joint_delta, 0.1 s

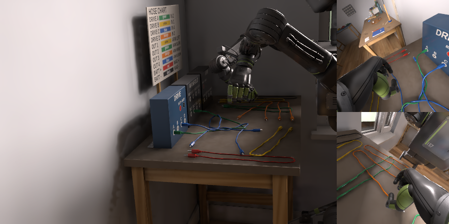R joints 111 14 -119 84 -42 101 55, 393 -110 52, 2 -19 -98, -99 -12 0, 17, tips 17 24 106, 17 69 108, 7 43 74, -10 40 66, -21 39 60. L joints 134 32 -120 122 -80 103 -9, 400 213 138, 23 0 -97, 1 -100 0, 9, tips 18 -30 107, 18 -64 108, 7 -43 74, -10 -40 66, -21 -39 59. Torso joints 256. Base. Camera 142 1651 504, 32 -91 -26, -95 -31 -7

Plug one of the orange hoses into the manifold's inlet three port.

R500486507509469519451495t500502500i500498500m499500500r500501500l501500500 L500500500500500500500501t499501499i500500500m500499499r500500500l501500500 B500500500
